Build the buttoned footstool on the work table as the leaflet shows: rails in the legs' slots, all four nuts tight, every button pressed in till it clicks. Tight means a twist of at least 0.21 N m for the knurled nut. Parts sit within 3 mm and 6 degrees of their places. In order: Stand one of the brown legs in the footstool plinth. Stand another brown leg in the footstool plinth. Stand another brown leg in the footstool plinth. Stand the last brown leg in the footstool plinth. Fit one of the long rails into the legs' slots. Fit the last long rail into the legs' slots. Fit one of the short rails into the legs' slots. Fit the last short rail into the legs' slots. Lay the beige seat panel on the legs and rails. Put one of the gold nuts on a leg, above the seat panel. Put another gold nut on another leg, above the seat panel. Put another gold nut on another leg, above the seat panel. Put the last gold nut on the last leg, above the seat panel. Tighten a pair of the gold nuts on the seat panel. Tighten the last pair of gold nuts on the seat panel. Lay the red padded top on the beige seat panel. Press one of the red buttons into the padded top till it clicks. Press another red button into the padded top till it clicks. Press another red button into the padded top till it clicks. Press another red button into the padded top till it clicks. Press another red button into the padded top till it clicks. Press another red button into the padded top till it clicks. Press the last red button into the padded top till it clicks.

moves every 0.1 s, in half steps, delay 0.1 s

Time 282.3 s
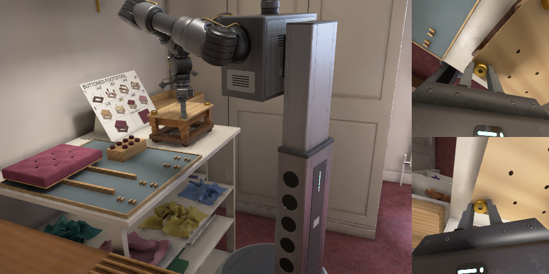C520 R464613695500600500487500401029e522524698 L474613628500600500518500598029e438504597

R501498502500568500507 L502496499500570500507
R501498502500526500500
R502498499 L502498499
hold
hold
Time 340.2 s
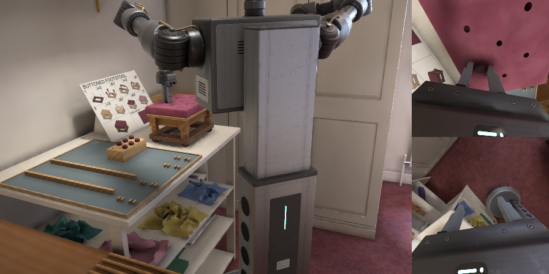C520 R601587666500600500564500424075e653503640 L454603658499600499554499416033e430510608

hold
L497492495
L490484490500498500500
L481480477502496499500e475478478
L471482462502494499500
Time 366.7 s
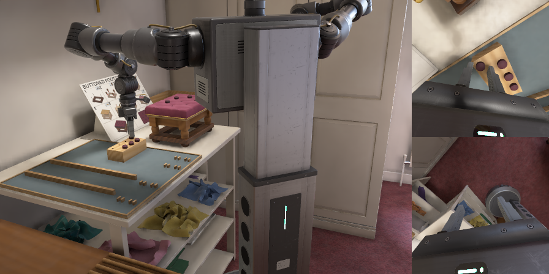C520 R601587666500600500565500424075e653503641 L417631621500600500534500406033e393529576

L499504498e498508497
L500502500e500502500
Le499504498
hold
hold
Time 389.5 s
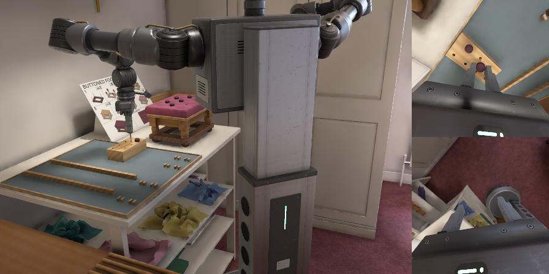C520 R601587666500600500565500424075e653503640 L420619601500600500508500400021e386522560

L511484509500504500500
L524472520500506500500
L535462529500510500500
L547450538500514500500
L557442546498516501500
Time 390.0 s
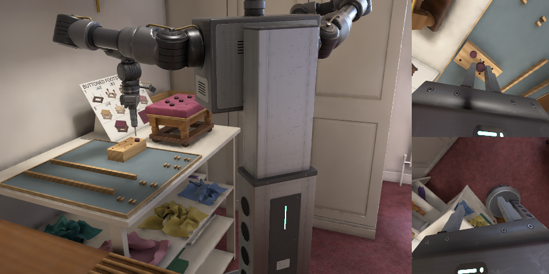C520 R601587666500600500565500424075e653503640 L427611607500600500500500400021e389517567

L561436552498518501500
L565436554500518500500e551448562
L568438555500518500500e557444560
L568442555500520500500e565436557
L570446558500520500500e568440555
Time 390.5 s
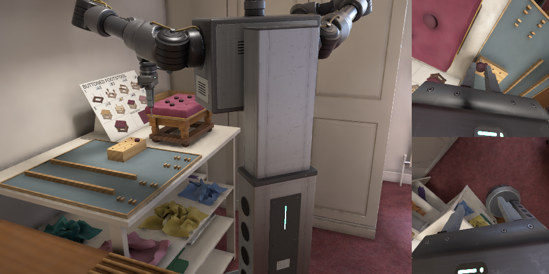C520 R601587666500600500565500424075e653503640 L445595621499600500484500401021e404503583

L571454560500520500500e570456554
L577466563500522500500e572472557
L578478565500524500500e576484559
L575490562500522500500e574494556
L569500556502520499500e570502551
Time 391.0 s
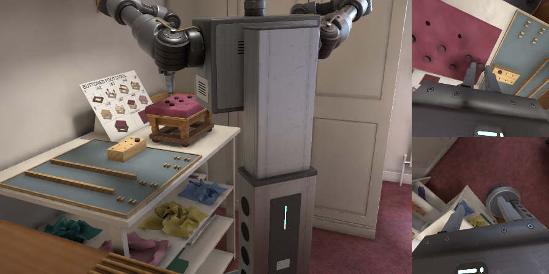C520 R601587666500600500565500424075e653503640 L464587638499600499464499407021e423495598

L558506547502516499500
L544510538500512500500
L529510524500508500500
L516510513502506499500
L506506505
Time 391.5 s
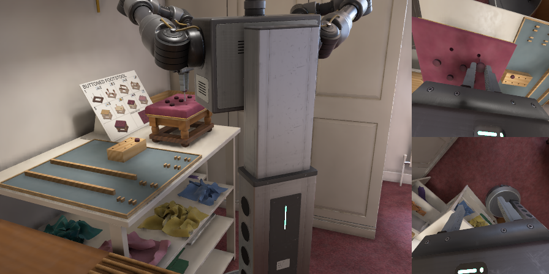C520 R601587666500600500565500424075e653503641 L475589646499600499455499411021e434497606

hold
hold
hold
hold
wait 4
L501510502
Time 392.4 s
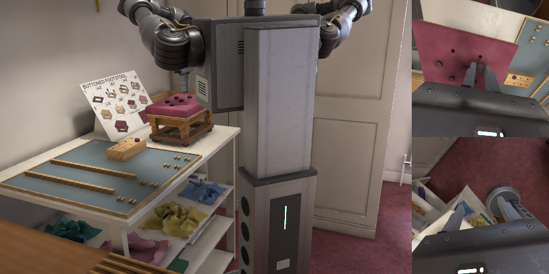C520 R601587666500600500565500424075e653503640 L475589647499600500454500411021e435498606

L503520500
L502526499
L500528500
L500538500
L500546500
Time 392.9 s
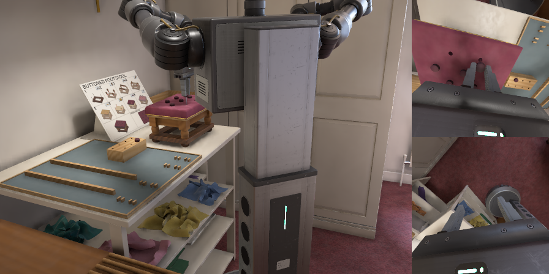C520 R601587666500600500565500424075e653503640 L476596647499600500454500411021e435503608

L499542498
L500528500
L500520500
L499516498
hold
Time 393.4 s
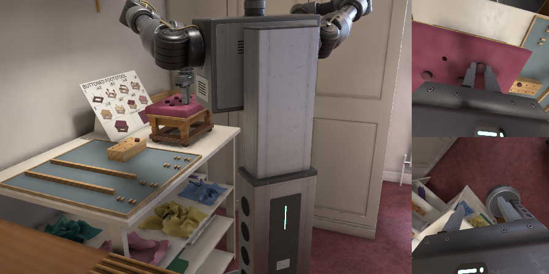C520 R601587666500600500565500424075e653503641 L476603647499600500454500411021e435508610

L500510500
hold
hold
L500506500
L500504500498498501514
L500502500498498501511
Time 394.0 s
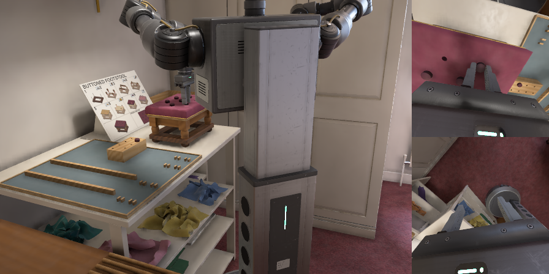C520 R601587666500600500565500424075e653503641 L476603647499600500454500411021e435508610

L500502500500500500500
hold
hold
hold
hold
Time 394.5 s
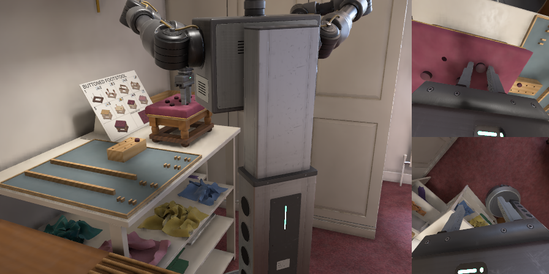C520 R601587666500600500565500424075e653503640 L476603647499600500454500411032e435508610

hold
L499490498
L495478496500500500504e500478493
L485468489500498500500
L473466480500496500500
L455468468500492500497
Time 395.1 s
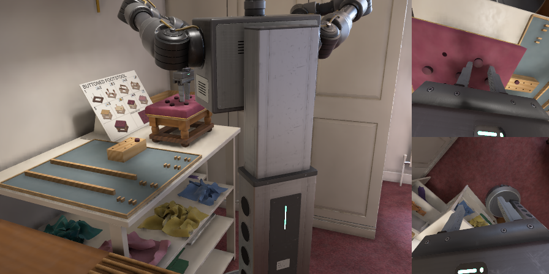C520 R601587666500600500565500424075e653503640 L473598645499600500456500410036e432503607

L438472458500490500500
L424484448500488500500
L417496441499486498500
L413506436499486498500e421502433
L413514439500486500500e424506431
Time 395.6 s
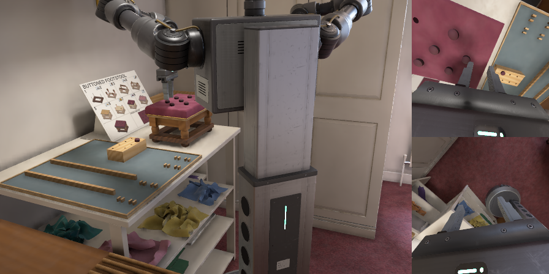C520 R601587666500600500565500424075e653503640 L453595631500600500466500406033e413501592

L418528443500486500500e433518437
L425542445500488500500
L433558450498490501500
L438568458498490501500
L446578462500490500500
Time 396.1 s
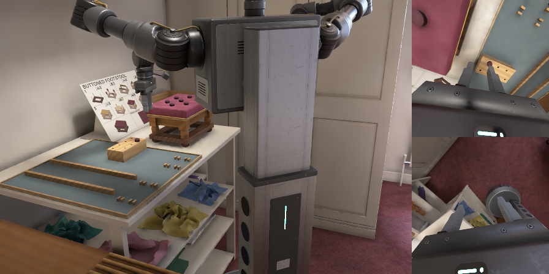C520 R601587666500600500565500424075e654503640 L436605618499600500476500403033e399507580

L455578468500492500500
L464570474500494500500e470562472
L473556480500496500500
L482540488
L490524493
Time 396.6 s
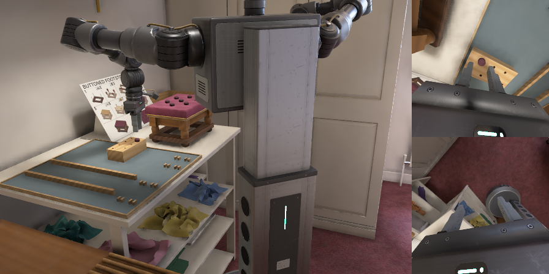C520 R600587666500600500565500424075e653503641 L425624611500600500481500402033e391523572

L496510498
hold
hold
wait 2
L502512499500498500500
L503526500
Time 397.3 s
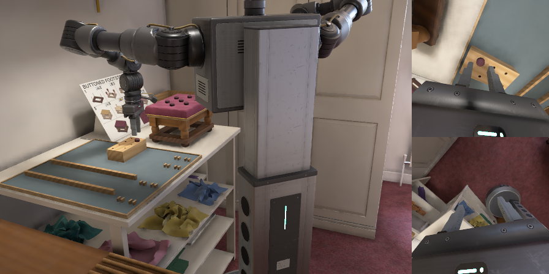C520 R601587666500600500565500424075e653503641 L424625611500600500482500402033e391525572

L502532499
L500528500
L500518500
L500506500500500500479
L502502499
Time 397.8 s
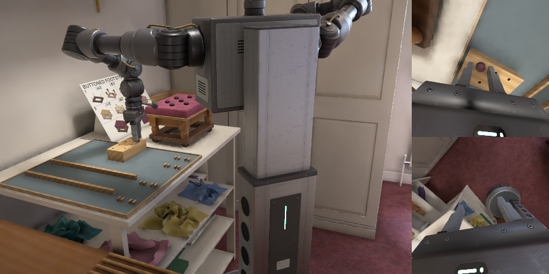C520 R601587666500600500565500424075e653503641 L425632611500600500482500402033e391529573

hold
hold
L500502500
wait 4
L500490500
L500474500
L500456500
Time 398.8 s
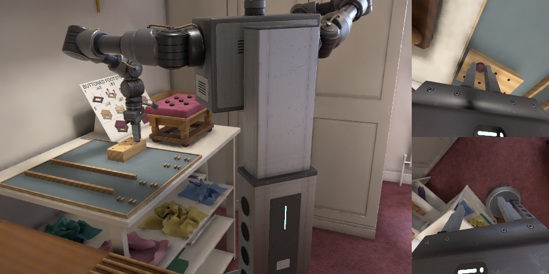C520 R601587666500600500565500424075e653503641 L425630611500600500482500402021e391528572

L500446500
L500452497
L500464500
L500482500
hold
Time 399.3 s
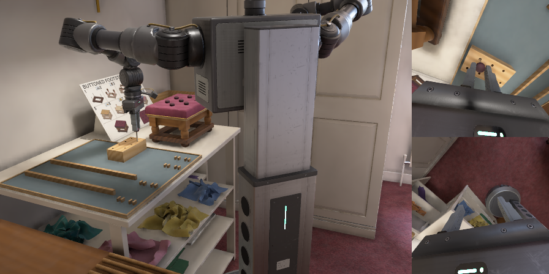C520 R601587666500600500565500424075e653503641 L425619611500600500482500402021e390521570

hold
hold
L505492504
L510482510500502500500e506482508
L520468518500504500500e515470518
L530454525500504500500
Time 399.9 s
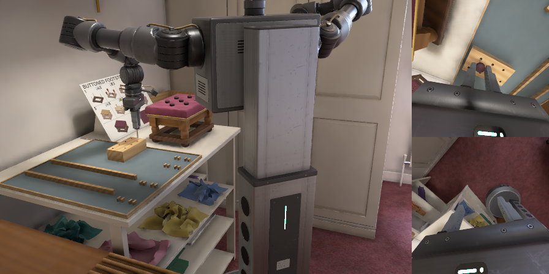C520 R601587666500600500564500424075e653503640 L426617612500600500481500402021e392518572

L540440536500506500500
L547432543500506500500
L553430548500508500500
L556428551500508500500
L561432555499508498500
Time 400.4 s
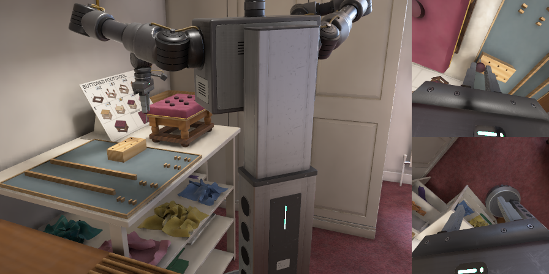C520 R601587666500600500565500424075e653503640 L438600623500600500476500403021e401507582

L565440557499508498500e565444550
L570452561500510500500e575444555
L571464562500510500500e578460555
L574478567500510500500e578482558
L577486571500510500500e580494558
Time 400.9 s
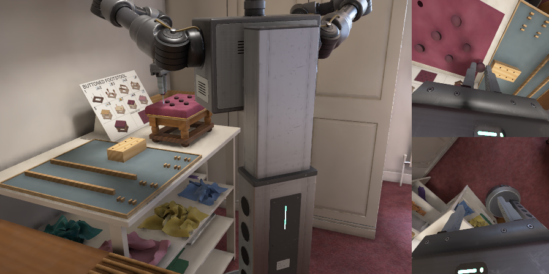C520 R601587666500600500565500424075e653503640 L456587638500600499468499405021e421496597

L578494570500512500500e584502556
L578500570502512499500e589506553
L574504567502510499500
L568508562500508500500
L557510550500508500500
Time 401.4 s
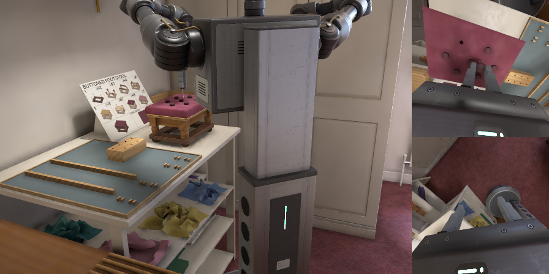C520 R601587666500600500565500424075e653503640 L476586657500600499458499409021e444498610

L542512539502506499500
L527510525502504499500
L515508514
L506504505
hold
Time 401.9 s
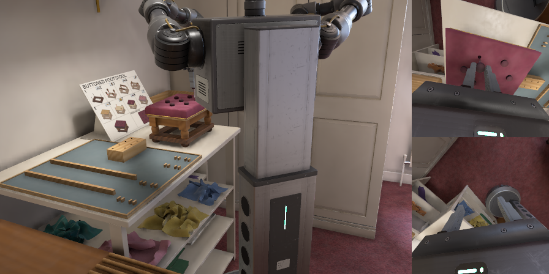C520 R601587666500600500565500424075e653503640 L485589664501600499455499411021e453501614

hold
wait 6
L500510500
L500520500500502500500
L500528500
L500530500
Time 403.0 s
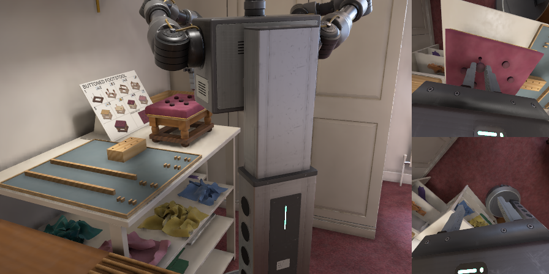C520 R601587666500600500565500424075e653503640 L485592665501600499454499411021e453503615

L500538500
L500544500
L500542500
L500530500
L499520498
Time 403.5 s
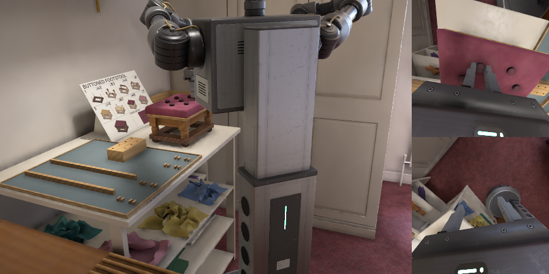C520 R601587666500600500565500424075e653503640 L485602665501600499454499411021e453510617

L499514498
L500512500
hold
L500512500500500500500
hold
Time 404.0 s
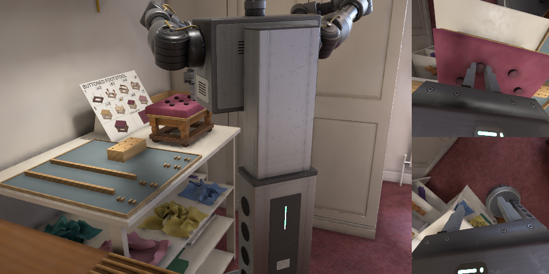C520 R601587666500600500565500424075e653503640 L485603665500600499454499411021e453511617

hold
L500506500
L500504500499500498515
L500502500499500498512
hold
hold
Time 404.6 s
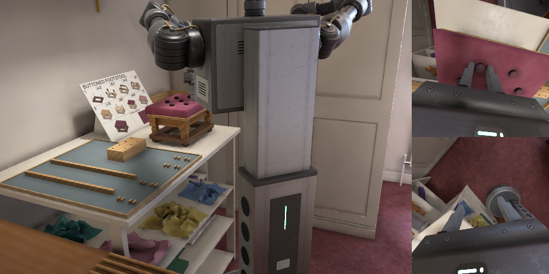C520 R601587666500600500564500424075e653503640 L485604665501600499454500411033e452511617

hold
hold
hold
L499490498
L498480497500500500528
L488468489501498502500
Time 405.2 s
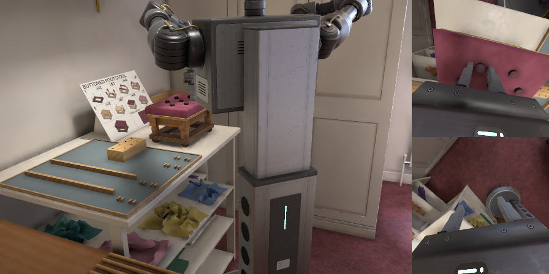C520 R601587666500600500565500424075e653503640 L485602665501600499454500411033e452510617

L476464480501496502500e474466484
L461464466500496500500e453462475
L448468454499494498500
L435476443499492498500
L425484435500492500500
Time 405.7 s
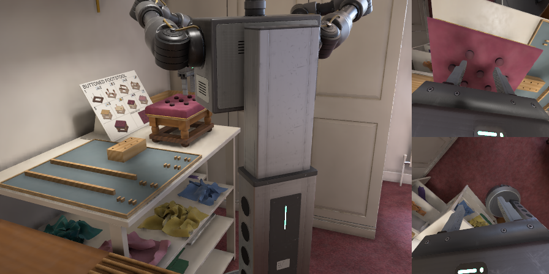C520 R601587666500600500565500424075e653503640 L476593657501600500458500409061e438502609

L422490430498490501500
L422492430498490501500
L422492430500490500500e419488437
L422492430500490500500e424488434
L422492430500490500500e429492430
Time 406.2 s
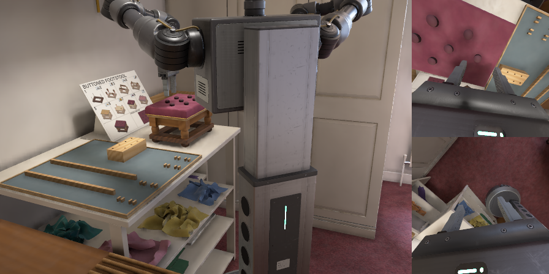C520 R601587666500600500565500424075e654503640 L457591640500600500465500406061e419499597

L420494429498492501500e431496426
L420494432498492501500e436498423
L421494433498490501500e439500421
L422492430500490500500e442504414
L422492430500490500500e445506409
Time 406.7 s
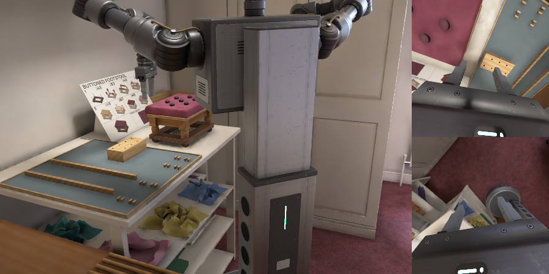C520 R601587666500600500565500424075e653503640 L434589620500600500474500403061e398498572

L424494431498490501500
L428494436498492501500
L440494447500494500500
L454496459500494500500
L468496471
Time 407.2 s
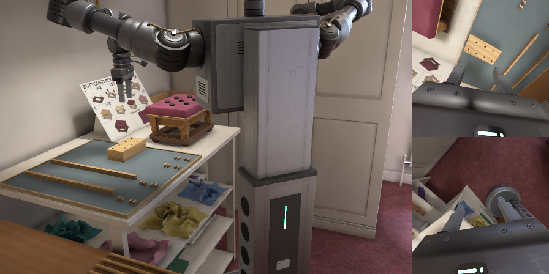C520 R601587666500600500565500424075e653503640 L416587604500600501482501402061e388502551

L480498482498498501500
L490500493
hold
hold
hold
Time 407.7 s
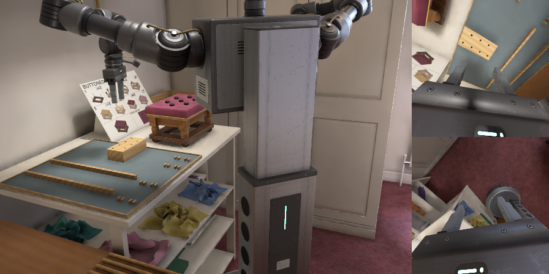C520 R601587666500600500564500424075e653503640 L412587601500600500483500401061e387503548

hold
hold
hold
hold
hold
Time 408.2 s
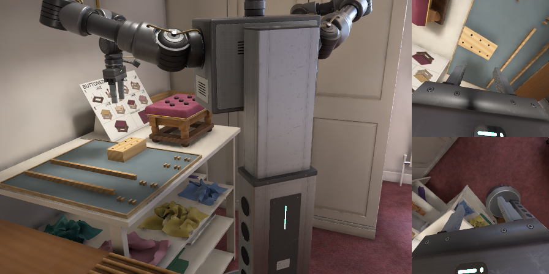C520 R601587666500600500565500424075e653503640 L412587601500600500483500401061e387503548

hold
hold
hold
hold
hold
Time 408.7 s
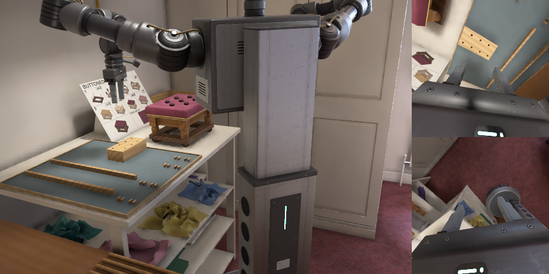C520 R601587666500600500565500424075e653503640 L412587601500600500483500401061e387503548

done
